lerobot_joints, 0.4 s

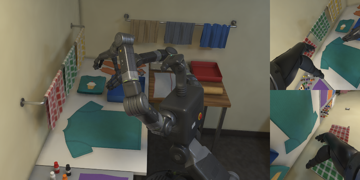R joints 119 35 -88 106 94 -46 -56, 533 9 225, 78 17 -61, -35 91 -19, 96, tips 15 -12 123, 21 106 124, 4 106 125, -13 107 122, -28 104 102. L joints 1 138 64 78 120 -102 32, 369 277 504, 0 0 -100, -100 0 0, 96, tips 15 12 123, 21 -106 124, 4 -106 125, -13 -107 122, -28 -104 102. Torso joints 184. Base. Camera -408 1339 1246, 42 -72 -55, -85 -52 4
{"right_j1.pos": 118.7, "right_j2.pos": 35.1, "right_j3.pos": -88.2, "right_j4.pos": 106.3, "right_j5.pos": 94.2, "right_j6.pos": -46.4, "right_j7.pos": -56.3, "right_grip.pos": 100, "right_thumb_x.pos": 15.0, "right_thumb_y.pos": -12.1, "right_thumb_z.pos": 123.1, "right_index_x.pos": 21.1, "right_index_y.pos": 105.7, "right_index_z.pos": 124.2, "right_middle_x.pos": 4.0, "right_middle_y.pos": 106.3, "right_middle_z.pos": 125.3, "right_ring_x.pos": -12.5, "right_ring_y.pos": 106.7, "right_ring_z.pos": 121.6, "right_little_x.pos": -28.1, "right_little_y.pos": 104.4, "right_little_z.pos": 102.2, "left_j1.pos": 1.2, "left_j2.pos": 137.5, "left_j3.pos": 63.6, "left_j4.pos": 78.5, "left_j5.pos": 120.0, "left_j6.pos": -102.4, "left_j7.pos": 31.8, "left_grip.pos": 100, "left_thumb_x.pos": 15.0, "left_thumb_y.pos": 12.0, "left_thumb_z.pos": 123.1, "left_index_x.pos": 21.1, "left_index_y.pos": -105.7, "left_index_z.pos": 124.2, "left_middle_x.pos": 4.0, "left_middle_y.pos": -106.2, "left_middle_z.pos": 125.3, "left_ring_x.pos": -12.5, "left_ring_y.pos": -106.9, "left_ring_z.pos": 121.5, "left_little_x.pos": -28.1, "left_little_y.pos": -104.4, "left_little_z.pos": 102.2, "t1.pos": 183.6, "forward.pos": 0.0, "left.pos": 0.0, "turn_left.pos": 0.0}

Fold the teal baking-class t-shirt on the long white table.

{"right_j1.pos": 114.8, "right_j2.pos": 38.2, "right_j3.pos": -85.0, "right_j4.pos": 109.2, "right_j5.pos": 113.4, "right_j6.pos": -60.7, "right_j7.pos": -44.9, "right_grip.pos": 100, "right_thumb_x.pos": 14.9, "right_thumb_y.pos": -12.0, "right_thumb_z.pos": 123.1, "right_index_x.pos": 21.1, "right_index_y.pos": 105.6, "right_index_z.pos": 124.3, "right_middle_x.pos": 3.9, "right_middle_y.pos": 106.3, "right_middle_z.pos": 125.3, "right_ring_x.pos": -12.6, "right_ring_y.pos": 106.7, "right_ring_z.pos": 121.6, "right_little_x.pos": -28.2, "right_little_y.pos": 104.3, "right_little_z.pos": 102.2, "left_j1.pos": 1.1, "left_j2.pos": 137.5, "left_j3.pos": 63.6, "left_j4.pos": 78.5, "left_j5.pos": 120.0, "left_j6.pos": -102.3, "left_j7.pos": 31.8, "left_grip.pos": 100, "left_thumb_x.pos": 15.0, "left_thumb_y.pos": 12.0, "left_thumb_z.pos": 123.1, "left_index_x.pos": 21.1, "left_index_y.pos": -105.7, "left_index_z.pos": 124.2, "left_middle_x.pos": 4.0, "left_middle_y.pos": -106.2, "left_middle_z.pos": 125.3, "left_ring_x.pos": -12.5, "left_ring_y.pos": -106.9, "left_ring_z.pos": 121.5, "left_little_x.pos": -28.1, "left_little_y.pos": -104.4, "left_little_z.pos": 102.2, "t1.pos": 184.1, "forward.pos": -0.2, "left.pos": -0.1, "turn_left.pos": 0.0}
